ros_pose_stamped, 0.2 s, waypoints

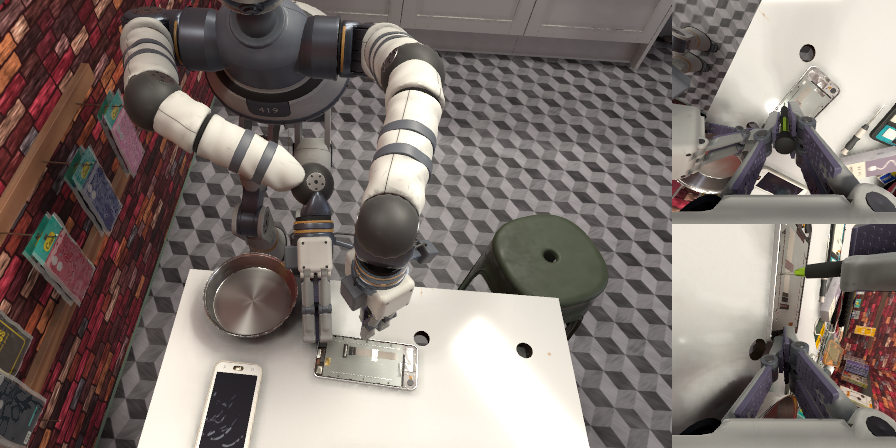R 579 156 23, 82 11 -55, 55 8 83, 0. L 582 235 87, 0 0 -100, 81 58 0, 10. Camera 891 196 745, -59 -3 -81, -8 100 2
right_pose: {position: {x: 0.5792, y: 0.1560, z: 0.0234}, orientation: {x: 0.578, y: 0.665, z: 0.355, w: 0.311}}
right_gripper: {position: 0.0000}
left_pose: {position: {x: 0.5817, y: 0.2351, z: 0.0873}, orientation: {x: 0.457, y: 0.889, z: 0.002, w: 0.001}}
left_gripper: {position: 0.0100}

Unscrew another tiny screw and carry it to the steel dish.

right_pose: {position: {x: 0.5792, y: 0.1560, z: 0.0194}, orientation: {x: 0.579, y: 0.667, z: 0.352, w: 0.309}}
left_pose: {position: {x: 0.5827, y: 0.2345, z: 0.0833}, orientation: {x: 0.216, y: 0.976, z: 0.002, w: 0.001}}
left_gripper: {position: 0.0003}
